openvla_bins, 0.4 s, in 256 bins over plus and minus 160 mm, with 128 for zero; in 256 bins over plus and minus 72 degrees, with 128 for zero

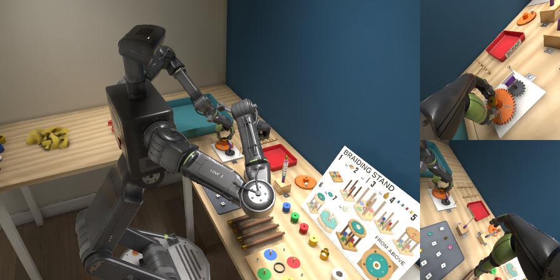R 161 15 1222, 2 82 57, 62 -46 64, 96, tips 15 -12 123, 23 106 124, 6 106 125, -10 40 66, -21 39 60. L 73 -9 1635, 1 83 56, -99 9 -13, 25, tips 15 -27 124, 24 -67 125, 6 -66 124, -10 -41 58, -21 -39 53. Base. Camera 983, -1 -82 -57

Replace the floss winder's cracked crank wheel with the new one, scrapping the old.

128 128 128 128 128 128 255 128 128 128 128 128 128 128 128 128 128 128 128 128 128 128 128 128 128 128 128 128 66 128 128 129 128 128 128 128 128 129 128 128 129 128 128 129 128 128 128
